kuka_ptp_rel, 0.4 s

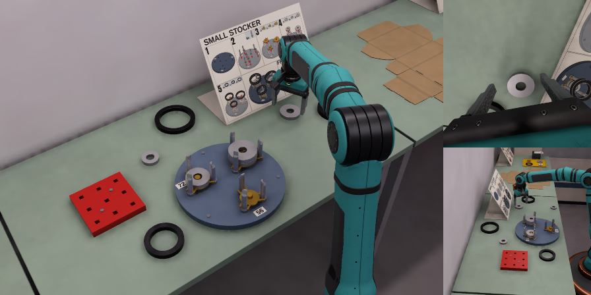R joints 7 12 96 0 72 37, 764 -80 857, 0 0 -100, 69 72 0, 93. Camera -428 429 1899, 70 -16 -69, -24 -97 -2

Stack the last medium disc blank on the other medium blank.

PTP_REL {A1 0.56, A2 1.85, A3 0.72, A4 0.07, A5 -2.73, A6 2.03}
